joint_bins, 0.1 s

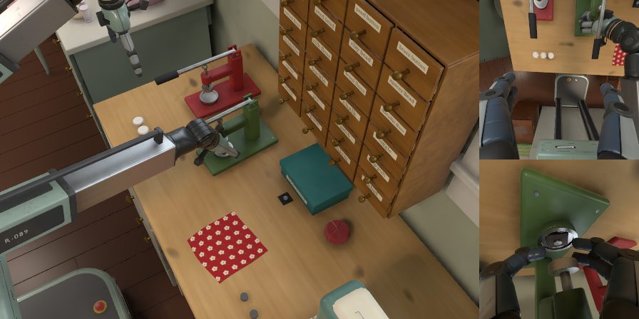R joints -15 74 245 19 -47 -110, 763 81 44, 39 35 -85, -46 88 15, 35, tips 0 -26 129, 12 26 130, -12 25 130. L joints 4 111 155 0 -111 86, 587 207 395, 0 0 -100, 0 -100 0, 126, tips 0 75 145, 12 -74 147, -12 -74 147. Torso joints 686. Camera 424 -775 1204, 25 54 -80, 88 -47 -5

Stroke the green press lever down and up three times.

129 127 121 129 128 127 71 128 128 128 128 128 128 128 128 128 128 128 128 128 128 128 255 128 128 128 128 128 128 128 128 128 128
